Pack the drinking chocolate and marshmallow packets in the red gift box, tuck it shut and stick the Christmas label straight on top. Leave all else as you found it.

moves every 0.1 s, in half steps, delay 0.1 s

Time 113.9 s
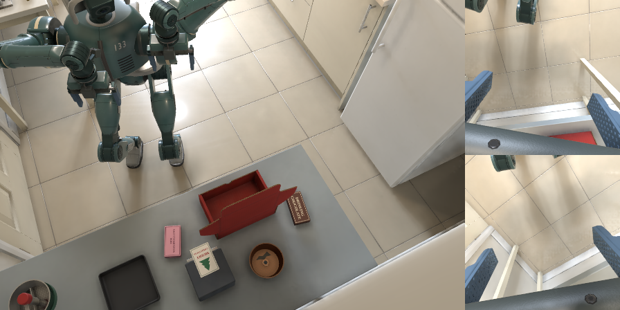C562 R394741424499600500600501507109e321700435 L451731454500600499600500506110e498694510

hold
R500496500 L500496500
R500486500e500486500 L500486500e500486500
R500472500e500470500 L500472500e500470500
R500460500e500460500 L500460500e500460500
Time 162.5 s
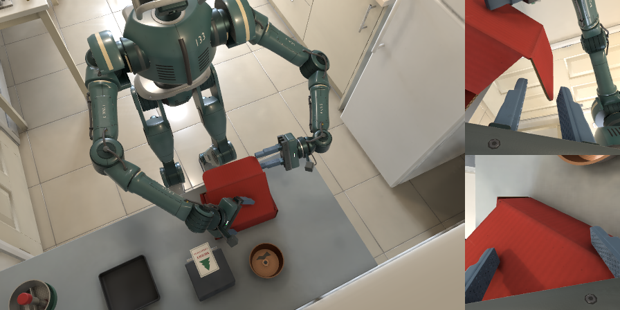C562 R510777344557577529455559433105e415721366 L523756383405508470478414546035e573748475

hold
hold
L503484499502496490465
L504466500505490481500
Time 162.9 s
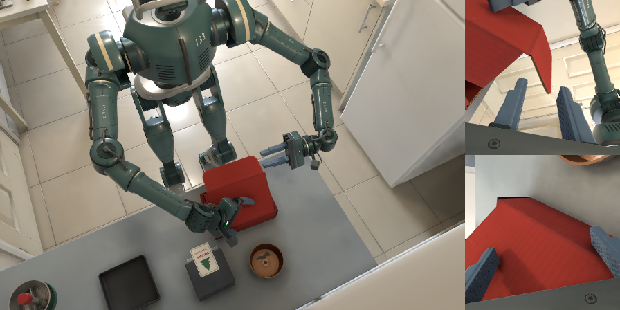C562 R510777344557577529455559433105e415721366 L523756383405508470478414547035e573747475

L504458500505488476500
L501464498505488476500
L485478490506486474500
L465494484507484472500
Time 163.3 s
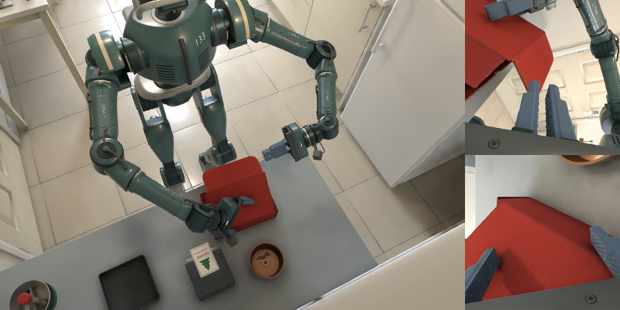C562 R510777344557577529455559433105e415721366 L524748383410524463461418541005e577739478

L449502482507484472500
L443508480507484471500
L442510479505484470500e501456464
L440508478505484470500
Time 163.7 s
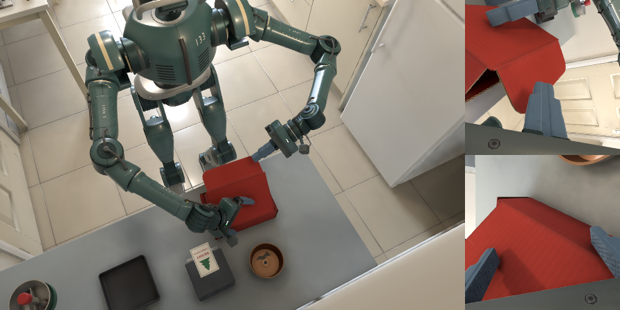C562 R510777344557577529455559433105e415721366 L512748379425547454437428529000e579730474

R500502500498500499500 L442508479508484469500
R499502497494500498500 L443510480508484469500
R497504497494500498500 L443508480507484471500
R496502499494500498500 L446510483507484472500
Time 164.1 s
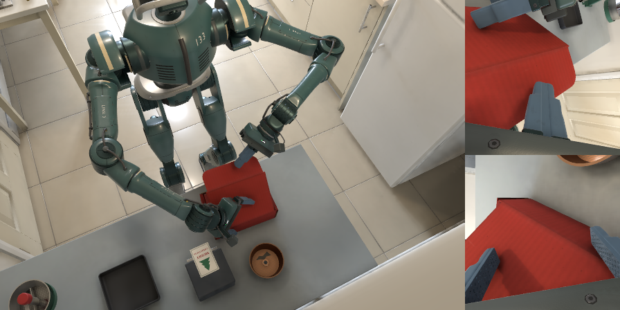C562 R509777343558577527456558431105e413721366 L499750374443564449420443518000e575719460

R498502499 L467518491503488482500
L489528500
L501534503
L503534499
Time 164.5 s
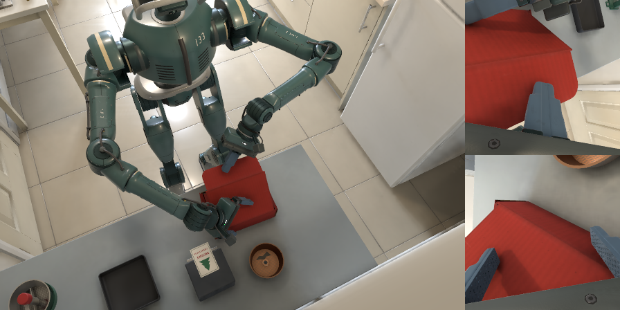C562 R509777343559577526456557430105e413721366 L493754373454571447413452511000e573718454

L504536495
L506536490
R500502500498498499500 L508532486
L507526481
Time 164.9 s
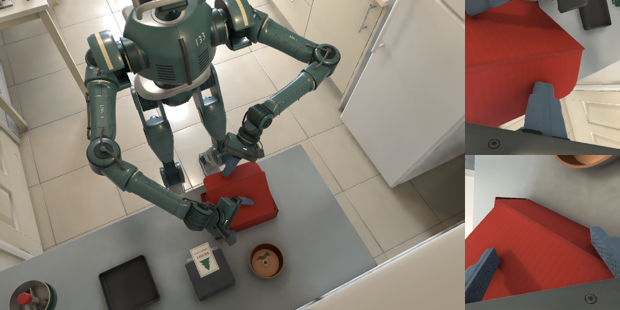C562 R509777343559577525456557430105e413721366 L494762371453571447413451512000e572722454

L509524478
R500502504 L510522476
R500502504502498501500 L507516483
hold
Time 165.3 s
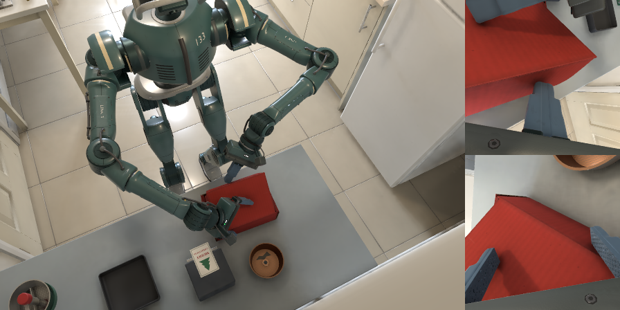C562 R509777343559577525457556429105e413721366 L495766368453571447413451512000e571724453

R500500504502500501500
hold
hold
hold
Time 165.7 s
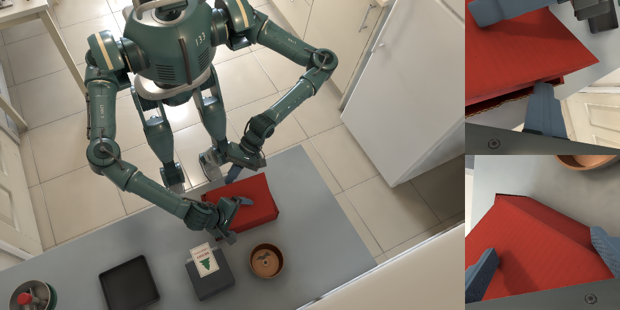C562 R509777343559577525457555428105e412721366 L496766368453571447413451512000e571724453

R500502506491490496500 L501528503501504498500e500502500
R501504509481480493500 L501550509503506499500
R500504511481480493500 L502548507502504501500
R499504513488482493500 L501534503
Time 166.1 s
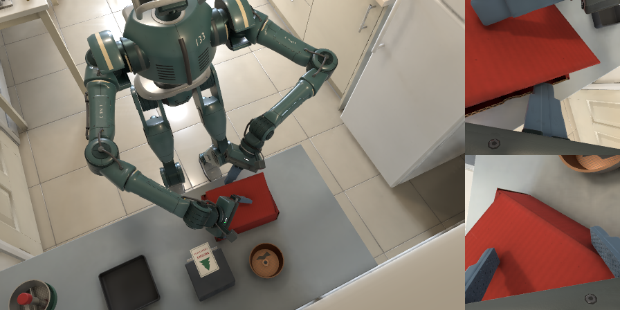C562 R509778343559577523464551422105e411721366 L495771369452571449413452514000e571726453

R499504513490482494500 L500520504
R499506513489482496500 L497508507
R500504511
hold
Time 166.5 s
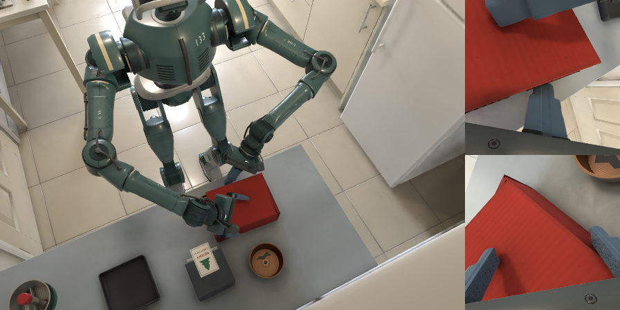C562 R508778345560577522477543413105e409722365 L495776370452571449414451514000e571728454

L501500498
hold
hold
L497498507
R502502507500498500500 L496496516
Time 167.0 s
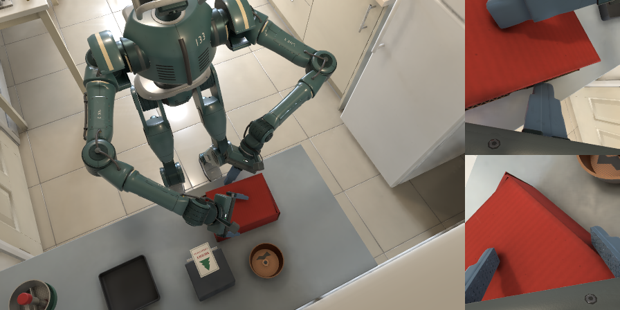C562 R508778345560577522478542412105e409722365 L495776371452571449414451514000e571728454

R502506507493488497500 L500490517
R502508507485480494500 L509486516
R502514507483476493500 L511484515
R500514506481474493500 L512486513
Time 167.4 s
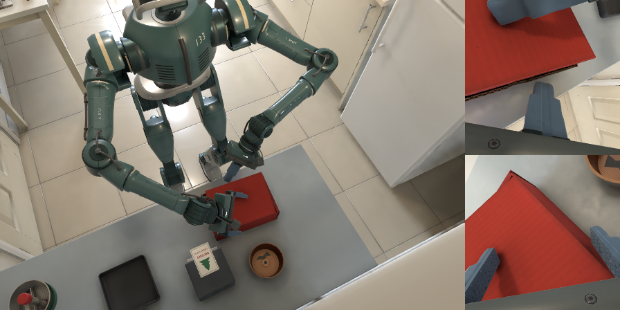C562 R509779347560577523489537408105e409723366 L496774375452571449414452514000e573727458

R500514506481476495500e497502501 L508490507
R499512508481478495500e498500499
R499512508483478495500e497504501
R498512506483478493500
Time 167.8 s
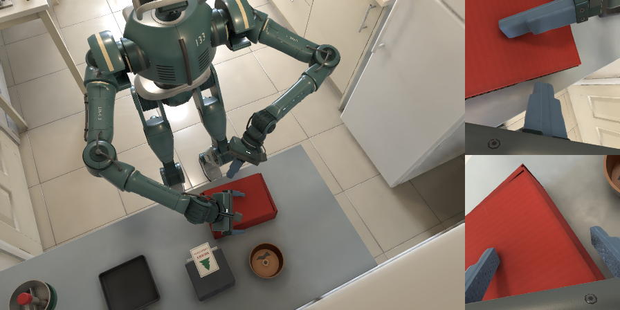C562 R509781348560577523504526404105e409724366 L497772376452571449414452514000e574726459

R498514506481476493500
R498514506481476495500
R499510504488486497500
hold
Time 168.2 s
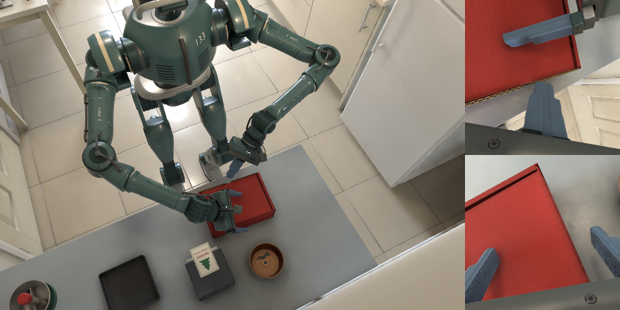C562 R510782349560576524522512403105e409725366 L497772376452571449414452514000e574726459

hold
R490486494 L502478494503500499500
R482458486497498503460 L507458488506498500500
R484444481499502497460 L518468475517492500500
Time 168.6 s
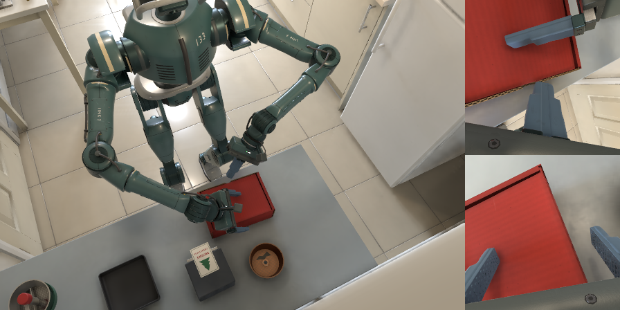C562 R509781349560577524523513403105e408725366 L497771376452572449414452514000e574725459

R484456485505508493460 L528490462529488498500
R485474488513518488460 L532500452535486499500
R485488490519524484460 L532502452535486499500
R484496492520526482460 L531502454535486499500
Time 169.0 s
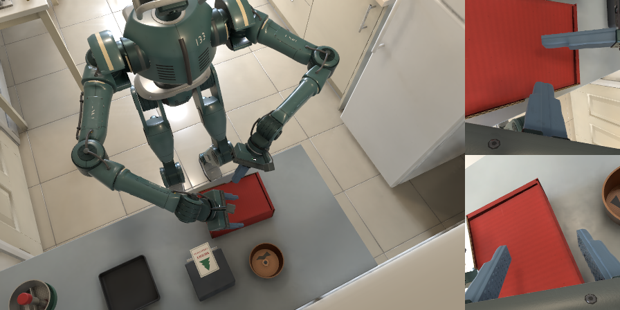C562 R505771346566571523515517403067e399723365 L503767367456582462413451495000e569720448

R487496490520528482463 L531502454532486500500
R487498490520528482500 L531502454532486500500
R487498490520528482500 L529500458530486499500
R485498490520528482500 L518500475520492499500
